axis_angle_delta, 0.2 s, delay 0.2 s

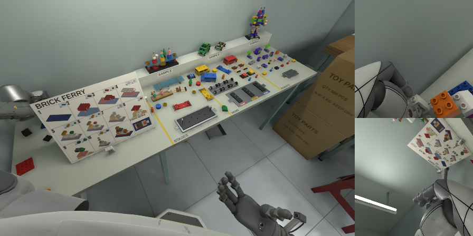R 228 -133 334, 13 28 95, 43 85 -31, 104, tips 9 -10 133, 25 112 135, 7 113 135, -11 113 131. L 542 787 63, 2 2 -100, -84 -53 -3, 0, tips 17 -43 132, 19 -55 134, 7 -48 68, -11 -46 61. Base. Camera 125 17 702, 59 11 -80, 19 -98 0

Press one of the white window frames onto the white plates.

right position: 0.0 0.0 0.0; thumb: 0.0 0.0 0.0; index: 0.0 0.0 0.0; middle: 0.0 0.0 0.0; ring: 0.0 0.0 0.0
left position: -0.4 -0.3 -0.2; rotation: -0.03 0.05 1.00 3.1; gripper: 0.1; thumb: 0.3 -3.0 -1.5; index: 0.7 3.0 -1.8; middle: 0.0 0.0 0.0; ring: 0.0 0.0 0.0
base: 0.0 0.0 0.0
